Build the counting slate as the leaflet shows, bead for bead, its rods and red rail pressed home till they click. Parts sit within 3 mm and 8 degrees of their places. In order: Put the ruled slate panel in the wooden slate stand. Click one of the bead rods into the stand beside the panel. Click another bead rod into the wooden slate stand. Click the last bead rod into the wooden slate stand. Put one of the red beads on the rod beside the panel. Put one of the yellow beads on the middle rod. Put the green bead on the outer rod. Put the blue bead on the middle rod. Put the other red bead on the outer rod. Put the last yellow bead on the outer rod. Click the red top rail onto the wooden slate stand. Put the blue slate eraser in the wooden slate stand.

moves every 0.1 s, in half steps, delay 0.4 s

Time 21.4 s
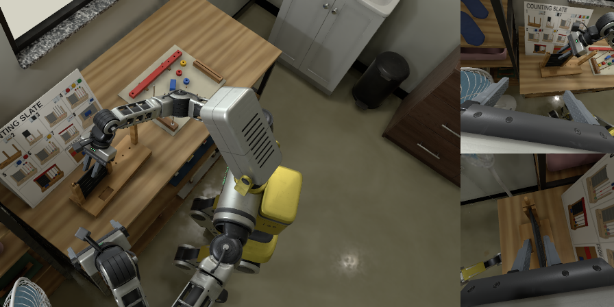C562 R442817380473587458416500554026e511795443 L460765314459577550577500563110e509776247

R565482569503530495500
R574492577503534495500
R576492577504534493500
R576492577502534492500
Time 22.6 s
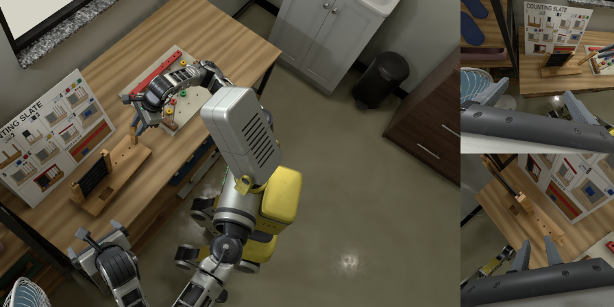C562 R478802417464591480457502590029e534791474 L460765314459577550577500563110e510776247

R575492579504534493500
R577492580504534493500
R572494574502532492500
R552510556501524494500
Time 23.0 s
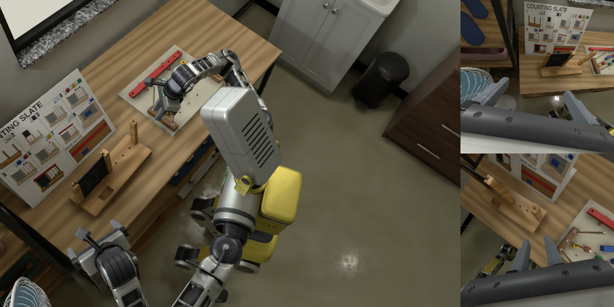C562 R494800434465593491481502598029e552785485 L460765314459577550577500563110e509776247

R527526536503514496500
R507526518502506498500
R499518506
hold
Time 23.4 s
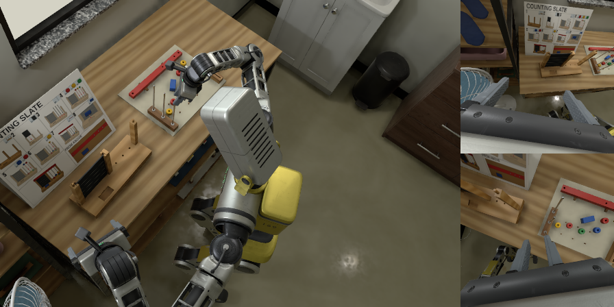C562 R510798450468595501504501600029e573781491 L460765314459577550577500563110e509776247

hold
hold
R498500500
hold
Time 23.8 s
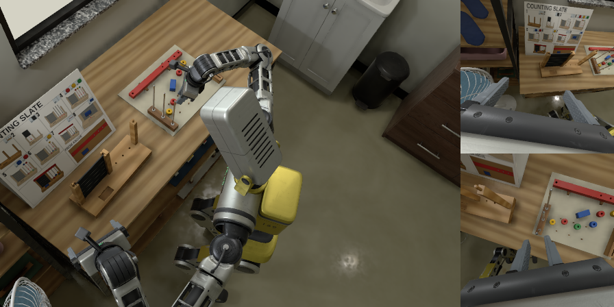C562 R511803453469595503509500600029e582779491 L460765314459577550577500563110e509776247

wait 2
R492524500
R482548500498502500500
R479558502
R483548503500500500500
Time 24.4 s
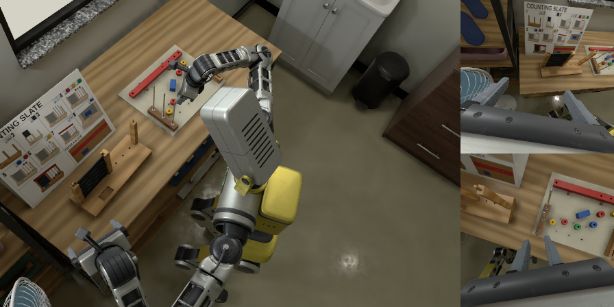C562 R511803453469595503509500600029e582779491 L460765314459577550577500563110e509776247

R492528500
R496510499
hold
R500500500500500500471
